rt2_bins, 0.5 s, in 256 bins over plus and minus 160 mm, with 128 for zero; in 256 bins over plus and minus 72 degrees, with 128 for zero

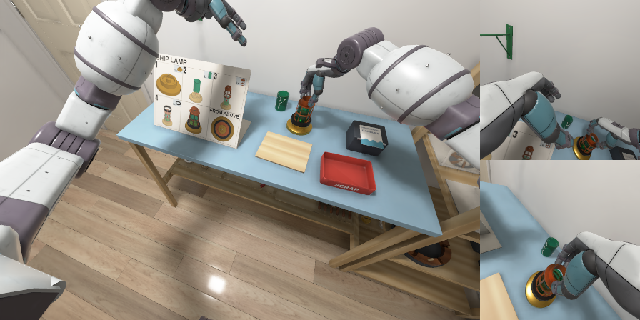R 920 -60 151, -2 5 -100, 92 39 0, 37, tips 21 28 153, 34 85 155, 8 86 155. L 847 204 376, 24 -73 -64, -95 -31 0, 95, tips 21 0 153, 29 -115 155, 6 -115 155. Base. Camera 214 21 570, 60 18 -78, 28 -96 0

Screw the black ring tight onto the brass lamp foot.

0 128 128 119 128 128 128 206 127 128 128 128 127 127 128 128 128 128 128 128 128 128 128 52 128 128 128 128 128 128 128 128 128 128 128 128
